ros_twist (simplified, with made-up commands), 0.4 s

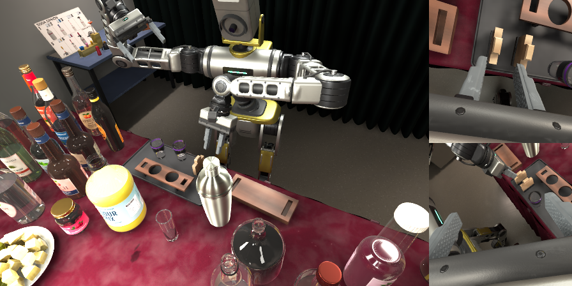R 281 -250 364, 32 75 -58, 83 -52 -20, 110. L 414 2 104, 37 -13 -92, -18 -98 7, 36. Base. Camera 965 272 694, -66 -31 -68, -35 93 -9

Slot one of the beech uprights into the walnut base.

right_twist: {linear: {x: 0.000, y: 0.000, z: 0.000}, angular: {x: 0.00, y: 0.00, z: 0.00}}
right_gripper: {position: 0.110}
left_twist: {linear: {x: 0.011, y: 0.011, z: 0.004}, angular: {x: 0.13, y: -0.09, z: 0.04}}
left_gripper: {position: 0.036}
cmd_vel: {linear: {x: 0.000, y: 0.000}, angular: {z: 0.000}}
